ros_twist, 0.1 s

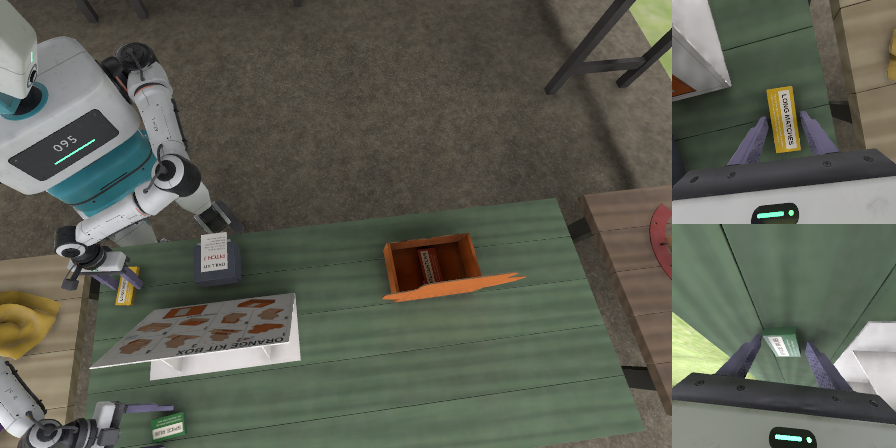R 712 -300 19, 47 44 -77, -69 73 0, 83. L 314 -179 17, 16 -14 -98, -65 -76 0, 61. Base. Camera 871 152 1053, -25 24 -94, 67 74 1

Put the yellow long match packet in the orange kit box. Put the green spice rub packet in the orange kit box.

right_twist: {linear: {x: 0.001, y: -0.009, z: 0.003}, angular: {x: 0.00, y: 0.00, z: 0.00}}
right_gripper: {position: 0.083}
left_twist: {linear: {x: 0.000, y: 0.000, z: 0.000}, angular: {x: 0.00, y: 0.00, z: 0.00}}
left_gripper: {position: 0.061}
cmd_vel: {linear: {x: 0.000, y: 0.000}, angular: {z: 0.00}}
